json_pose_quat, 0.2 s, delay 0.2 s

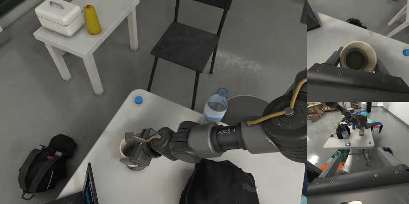R 465 -61 362, -9 92 -37, 98 14 12, 110. L 473 685 84, 64 7 -77, 11 -99 0, 79. Camera 270 911 826, 24 -49 -84, -89 -45 1
{"right": {"position": [0.465, -0.061, 0.362], "rotation": [0.389, -0.515, -0.649, -0.403], "gripper": 0.110}, "left": {"position": [0.473, 0.685, 0.084], "rotation": [0.020, -0.938, -0.049, -0.342], "gripper": 0.079}}

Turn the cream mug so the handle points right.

{"right": {"position": [0.464, -0.062, 0.363], "rotation": [0.389, -0.515, -0.649, -0.404]}, "left": {"position": [0.466, 0.690, 0.086], "rotation": [0.069, -0.919, -0.193, -0.337], "gripper": 0.071}}
